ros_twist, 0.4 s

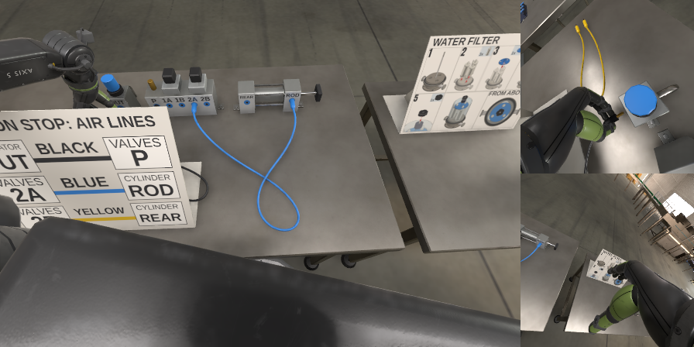R 364 -329 486, 0 0 -100, 100 0 0, 96, tips 15 -12 123, 21 106 124, 4 106 125, -13 107 122, -28 104 102. L 444 526 56, 16 -30 -94, 29 -90 34, 9, tips 15 -35 124, 24 -60 125, 6 -59 125, -10 -43 56, -22 -42 51. Base. Head 12 62. Camera 85 14 569, 46 10 -88, 21 -98 0

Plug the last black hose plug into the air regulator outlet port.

right_twist: {linear: {x: 0.000, y: 0.000, z: 0.000}, angular: {x: 0.00, y: 0.00, z: 0.00}}
right_gripper: {position: 0.096}
right_thumb: {thumb_x: 0.000, thumb_y: 0.000, thumb_z: 0.000}
right_index: {index_x: 0.000, index_y: 0.000, index_z: 0.000}
right_middle: {middle_x: 0.000, middle_y: 0.000, middle_z: 0.000}
right_ring: {ring_x: 0.000, ring_y: 0.000, ring_z: 0.000}
right_little: {little_x: 0.000, little_y: 0.000, little_z: 0.000}
left_twist: {linear: {x: 0.005, y: -0.001, z: 0.002}, angular: {x: 0.00, y: -0.01, z: -0.04}}
left_gripper: {position: 0.000}
left_thumb: {thumb_x: 0.003, thumb_y: 0.000, thumb_z: 0.002}
left_index: {index_x: 0.000, index_y: 0.000, index_z: 0.000}
left_middle: {middle_x: 0.000, middle_y: 0.000, middle_z: 0.000}
left_ring: {ring_x: 0.000, ring_y: 0.000, ring_z: 0.000}
left_little: {little_x: 0.000, little_y: 0.000, little_z: 0.000}
cmd_vel: {linear: {x: 0.000, y: 0.000}, angular: {z: 0.000}}
head: {pan: 0.00, tilt: 0.00}
